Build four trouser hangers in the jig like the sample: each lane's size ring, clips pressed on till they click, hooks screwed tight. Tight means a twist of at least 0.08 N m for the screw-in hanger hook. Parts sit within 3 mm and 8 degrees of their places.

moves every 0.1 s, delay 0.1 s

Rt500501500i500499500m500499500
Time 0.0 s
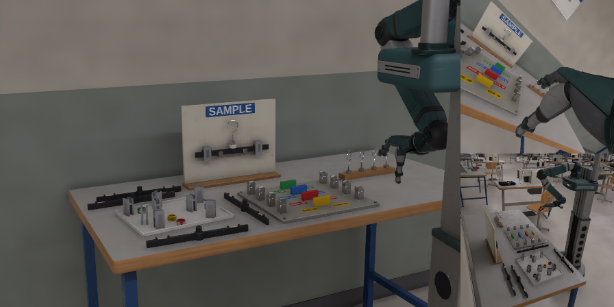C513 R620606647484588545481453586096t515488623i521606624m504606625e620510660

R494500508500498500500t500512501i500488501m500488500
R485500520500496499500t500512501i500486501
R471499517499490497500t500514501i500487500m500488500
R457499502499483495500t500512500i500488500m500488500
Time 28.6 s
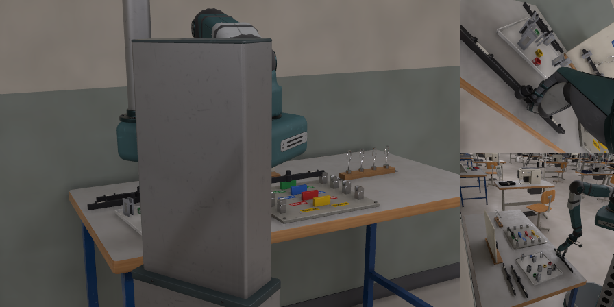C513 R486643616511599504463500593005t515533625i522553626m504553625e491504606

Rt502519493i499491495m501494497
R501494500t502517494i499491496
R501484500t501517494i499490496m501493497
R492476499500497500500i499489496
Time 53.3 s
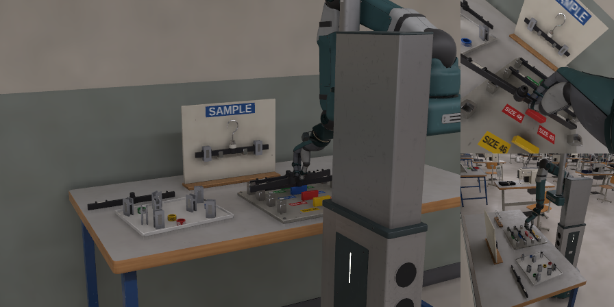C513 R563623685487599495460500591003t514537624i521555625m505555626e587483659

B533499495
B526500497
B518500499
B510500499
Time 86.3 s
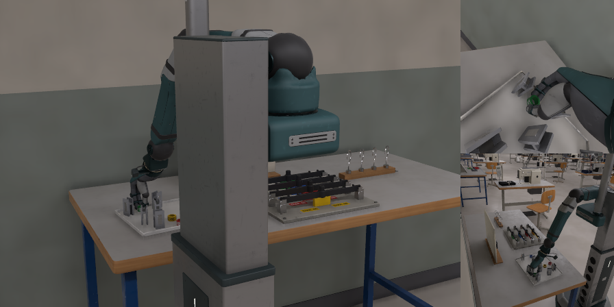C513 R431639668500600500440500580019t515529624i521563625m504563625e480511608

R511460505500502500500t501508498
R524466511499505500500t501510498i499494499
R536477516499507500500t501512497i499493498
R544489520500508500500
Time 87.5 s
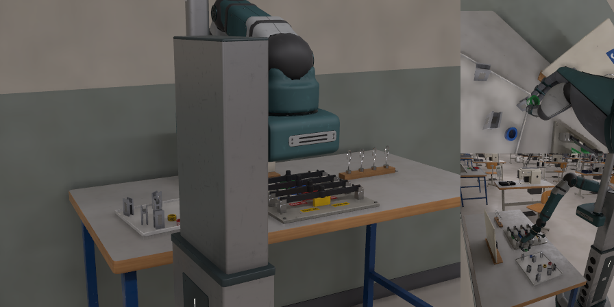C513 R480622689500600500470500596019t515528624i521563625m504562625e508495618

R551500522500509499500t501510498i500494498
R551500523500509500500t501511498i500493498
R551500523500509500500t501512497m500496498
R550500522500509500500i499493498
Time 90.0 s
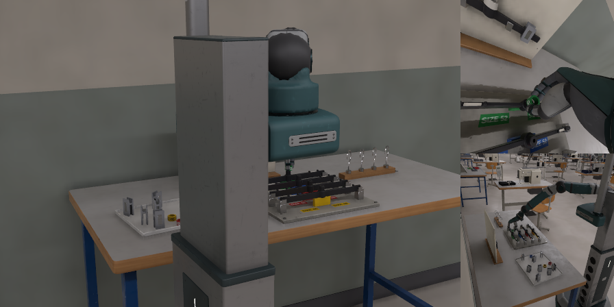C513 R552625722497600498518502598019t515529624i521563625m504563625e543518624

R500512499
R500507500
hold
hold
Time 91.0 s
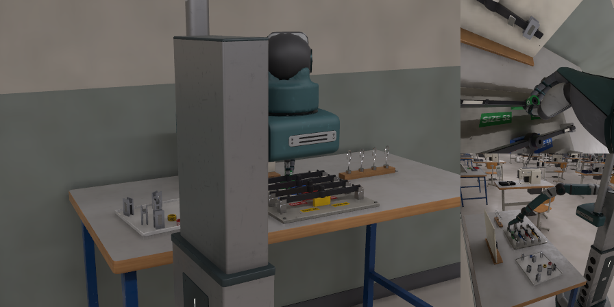C513 R552628721497600499518502598021t515528624i522564626m504563625e543521624

Rt500492500i500509499m500510500
hold
Rt500496500m500505500
Rt500499500
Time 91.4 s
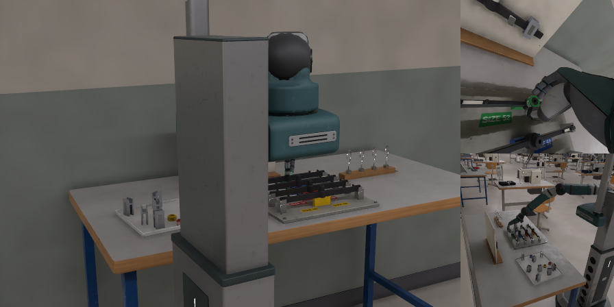C513 R552628721497600499518502598037t515521624i522572625m504573625e543521624

R500495500
R500486500
R493482494500499500500
R480484486500497500500
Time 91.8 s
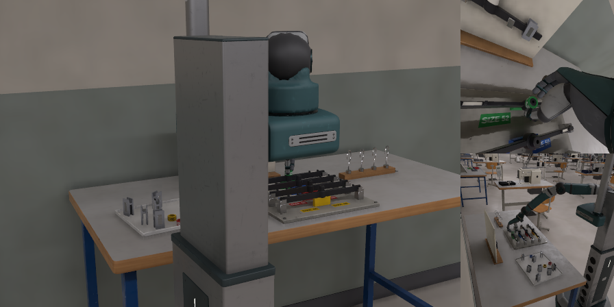C513 R552625721497600499518502598038t515520624i522573625m504573625e542515624

R468491478500495500500
R461499474500493499500
R458504471500492499500
R457506470500492500500
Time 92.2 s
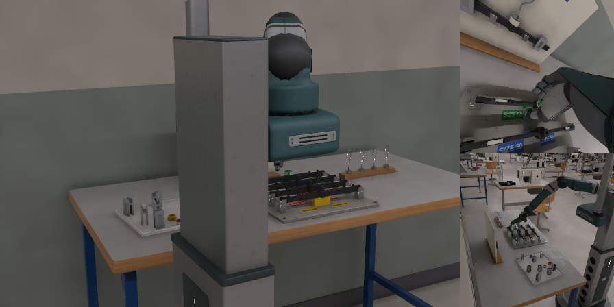C513 R538622712498600499509501600038t515520624i522573625m504573625e535503623

R455506470500492500500
R455505470499492500500
R455505471499491500500
R455505470500491500500
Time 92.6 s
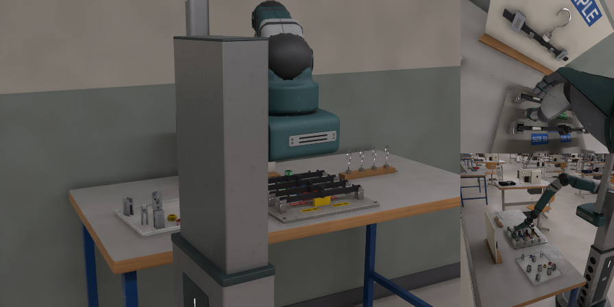C513 R519624699499600499497501600038t515520624i522573625m504573625e525498622

R455505470500491500500
R455505470500490500500
R455505470500490500500
R456505471500490500500
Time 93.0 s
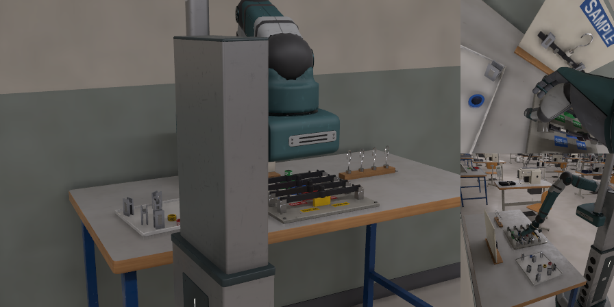C513 R500627687500600500483500598038t515520624i522573625m504573625e515495620

R460505473500491500500
R467504478500492500500
R478502486500495500500
R490501494
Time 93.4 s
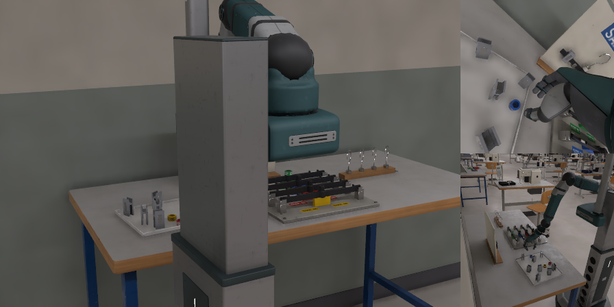C513 R484629676500600500470500595038t515520624i522573625m504573625e506495617

hold
R499500499
hold
hold
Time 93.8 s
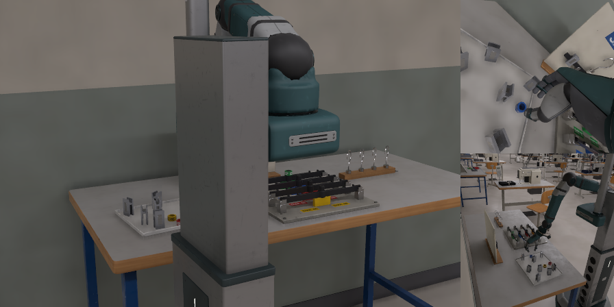C513 R483629676500600500470500595038t515520624i522573625m504573625e506495617

hold
R500511499
R500523499
R499527500
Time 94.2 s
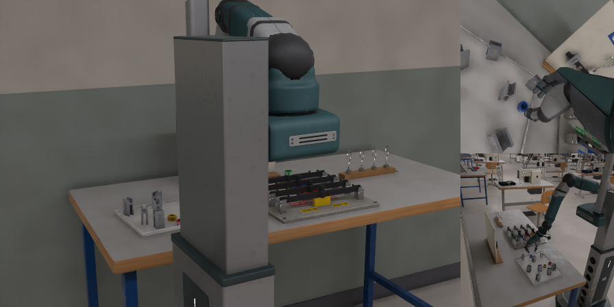C513 R483634675500600500470500595038t515520624i522573625m504573625e505499618

R500525500
R500520499
R500514500
R500507500
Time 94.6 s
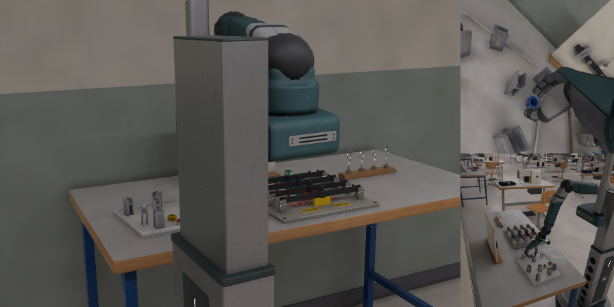C513 R483643675500600500470500595038t515520624i522573625m504573625e505507620

hold
hold
Rt500506500i500496500m500495500
hold
Rt500505500i500496500m500495500
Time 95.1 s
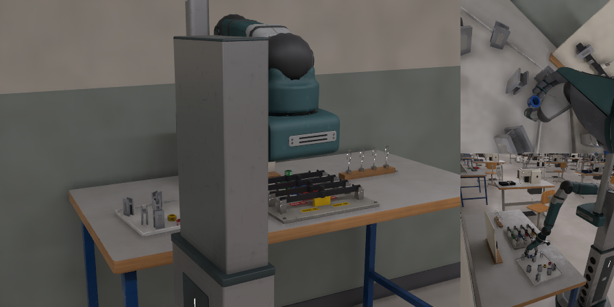C513 R483643675500600500470500595033t515523624i522571625m504570625e505508620

Rt500504500i500496500m500495500
Rt500504500i500496500m500495500
Rt500504500i500496500m500495500
Rt500499500i500496500m500499500
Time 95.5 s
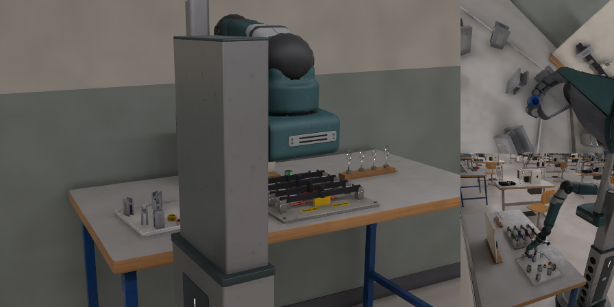C513 R483643675500600500470500595023t515528625i522566625m504565626e505508620

Rt500499500i500496501
Ri500496500
Rt500506499i499499499m500498499
Rt501511497i499497498m500496498
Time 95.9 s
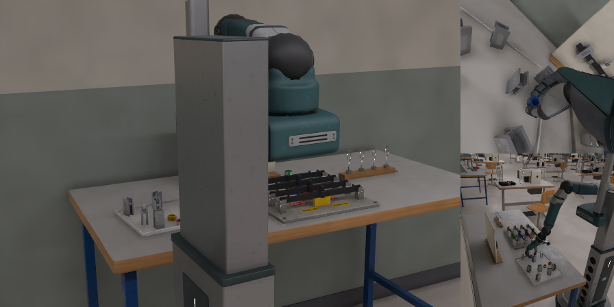C513 R483643675500600500470500595022t515526625i522563626m504564626e505508620

Rt501516496i499494498m500495498
R500499500i500493498
R500490500t500508498i500495499m501496499
R501479500
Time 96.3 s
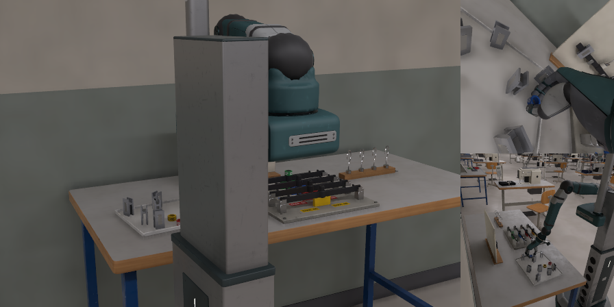C513 R483643675500600500470500595019t516530624i521564625m504564625e505506620

R505468502
R511463506500502500500
R526473515500506500500
R541488524500509500500t500510497i499494498
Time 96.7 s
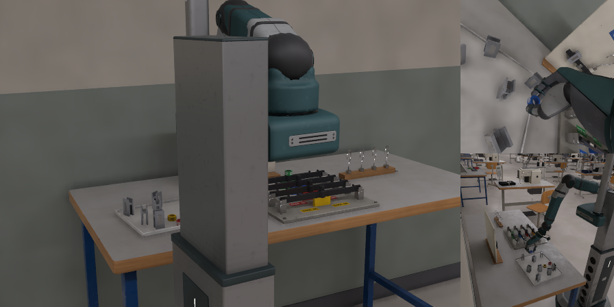C513 R486629677500600501472499596020t516529624i521563625m504564625e509495618

R548495528500510500500t500508498i500495498
R549496527500510500500
R551495525500510500500t500510498
R552495523500510500500m500495498
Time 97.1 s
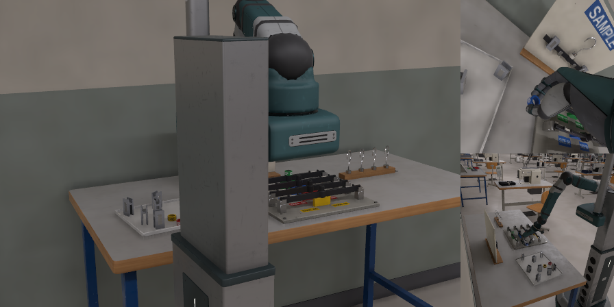C513 R507627689500600500487500599019t515529624i522563625m504564625e521496621

R554495521500510500500
R555495519500510500500t500511497i499494498
R555495518500510500500t500510498i499495499
R555496517500510500500t500511497i499494498
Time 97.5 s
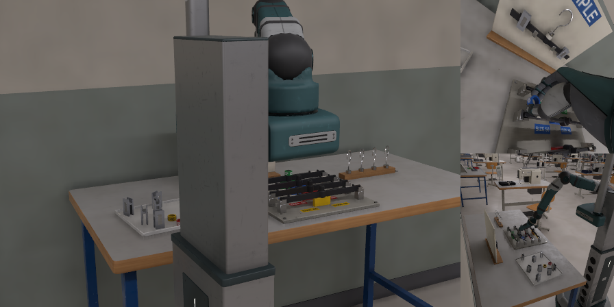C513 R529624697499600500502500600019t515529624i521563625m504564625e534497622

R555496515500509500500t500510498i499495499
R553495514500508499500t500509498
R546496512501507500500
R535497508501506500500t500508498i500495499m500496499
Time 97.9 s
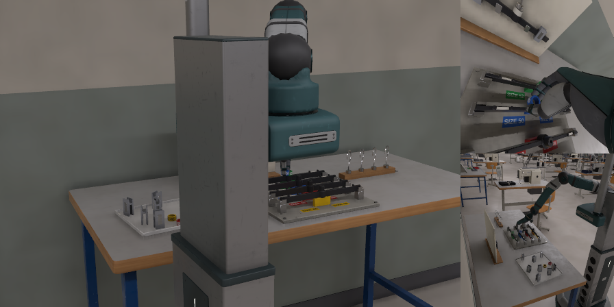C513 R552623704500600500516501599019t515529625i521563625m504564625e544501622

R520498504
R508499501
hold
R501500499500500500500
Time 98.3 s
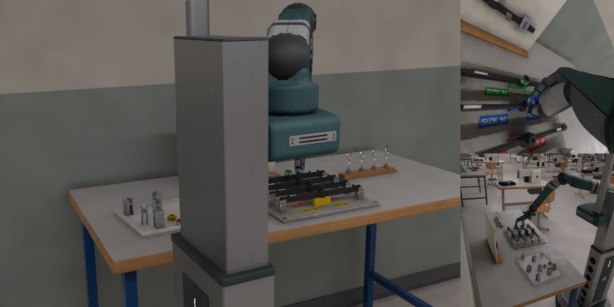C513 R559622705500600500520500598019t515529625i521563625m504564626e547501621

hold
R500500500
hold
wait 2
R499502501498499500500
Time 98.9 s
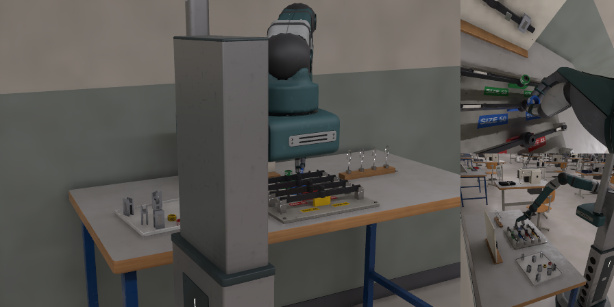C513 R559622705500600500520500598019t515529625i521563625m504564626e547501621

R498504502497498499500
R499508502498498499500
R500511500
R500512500
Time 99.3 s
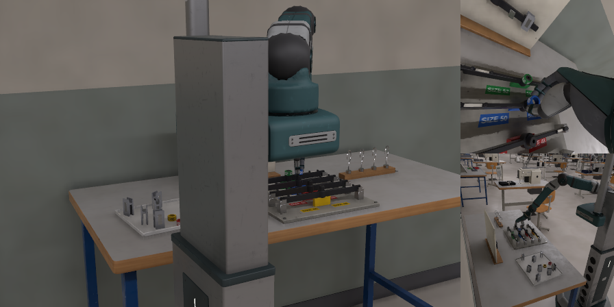C513 R559625706500600497518503598019t515529625i521563625m504564626e547505622

R500511500
R500507500
hold
hold
